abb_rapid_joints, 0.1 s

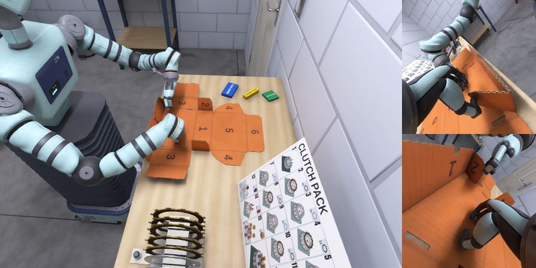R joints 57 28 -36 76 102 -89 -20, 543 -59 -3, 0 0 -100, 9 100 0, 16, tips 13 19 88, 15 59 88, 5 36 61. L joints 48 26 -21 95 105 -103 -7, 492 54 60, 1 -13 -99, -6 99 -13, 22, tips 13 -15 91, 14 -63 91, 5 -36 62. Torso joints 229. Base. Camera 691 -652 745, -6 63 -77, 100 7 -1
T_ROB_R: MoveAbsJ [56.6,28.5,-35.8,76.3,102.1,-88.9,-20.1], vmax, fine, tool0;
T_ROB_R: g_MoveTo 15.9;
T_ROB_R: Set_thumb [12.5,19.1,88.0];
T_ROB_R: Set_index [14.6,58.7,88.5];
T_ROB_R: Set_middle [5.1,36.3,61.0];
T_ROB_L: MoveAbsJ [48.1,26.1,-21.2,95.3,105.2,-102.7,-7.4], vmax, fine, tool0;
T_ROB_L: g_MoveTo 22.2;
T_ROB_L: Set_thumb [12.8,-15.1,90.7];
T_ROB_L: Set_index [13.7,-63.4,91.0];
T_ROB_L: Set_middle [5.0,-36.5,62.3];
Set_torso [229.4];
Set_base [0.0,0.0,0.0];

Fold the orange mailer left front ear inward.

T_ROB_R: MoveAbsJ [56.0,28.1,-35.8,75.5,101.5,-88.2,-21.0], vmax, fine, tool0;
T_ROB_R: g_MoveTo 20.2;
T_ROB_R: Set_thumb [14.2,16.9,90.5];
T_ROB_R: Set_index [13.9,62.2,91.0];
T_ROB_R: Set_middle [5.1,36.3,60.6];
T_ROB_L: MoveAbsJ [49.4,24.5,-22.8,94.2,110.6,-106.5,-10.9], vmax, fine, tool0;
T_ROB_L: g_MoveTo 21.3;
T_ROB_L: Set_thumb [13.1,-15.9,90.2];
T_ROB_L: Set_index [13.7,-63.5,91.1];
T_ROB_L: Set_middle [5.0,-36.8,62.6];
Set_torso [228.5];
Set_base [0.0,0.1,0.0];
